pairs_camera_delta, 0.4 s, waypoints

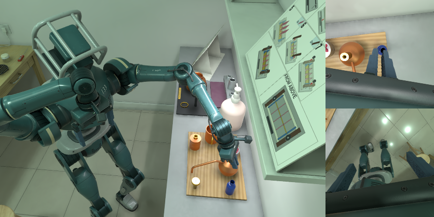R -219 78 846, 1 73 68, -66 52 -55, 110. L 311 240 1087, 39 78 48, -43 62 -66, 9. Base. Camera 1117, -1 -73 -68

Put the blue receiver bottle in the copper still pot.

R: position x=+0 y=+0 z=+0 | L: position x=+5 y=+69 z=+30 rotation rx=-0.1 ry=+7.5 rz=+6.7 grip=+55 | base forward=+0 left=+0 turn_left=+0.0
